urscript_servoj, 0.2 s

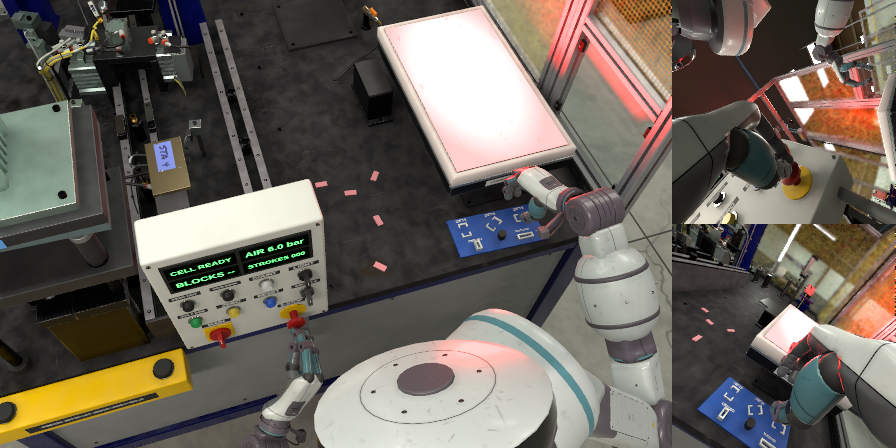R joints -19 27 66 132 55 -76 0, 307 -664 212, 23 -9 -97, 90 -36 24, 40, tips 21 28 153, 33 88 155, 9 88 154. L joints 1 24 -32 121 -25 38 -3, 419 -79 180, 78 -61 14, 48 44 -76, 0, tips 21 -53 152, 29 -65 155, 6 -62 153. Torso joints 539. Base. Camera -23 203 1413, 41 -36 -84, -68 -74 -1
servoj([-0.3397, 0.4781, 1.1596, 2.3054, 0.9553, -1.3229, -0.0010]) # right
rq_move(169) # right
set_thumb([0.021, 0.028, 0.153]) # right
set_index([0.033, 0.088, 0.155]) # right
set_middle([0.009, 0.088, 0.154]) # right
servoj([0.0143, 0.4212, -0.5540, 2.1033, -0.4316, 0.6590, -0.0528]) # left
rq_move(255) # left
set_thumb([0.021, -0.053, 0.152]) # left
set_index([0.029, -0.065, 0.155]) # left
set_middle([0.006, -0.062, 0.153]) # left
set_torso([0.539])
set_base([0.000, 0.000, 0.0000])

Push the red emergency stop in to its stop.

servoj([-0.3353, 0.4846, 1.1486, 2.2929, 0.9495, -1.3200, -0.0010]) # right
rq_move(170) # right
set_thumb([0.022, 0.029, 0.153]) # right
set_index([0.033, 0.089, 0.155]) # right
set_middle([0.009, 0.089, 0.154]) # right
servoj([0.0651, 0.3988, -0.5699, 2.0676, -0.4355, 0.6402, -0.0393]) # left
set_thumb([0.022, -0.060, 0.148]) # left
set_index([0.030, -0.057, 0.152]) # left
set_middle([0.006, -0.060, 0.152]) # left
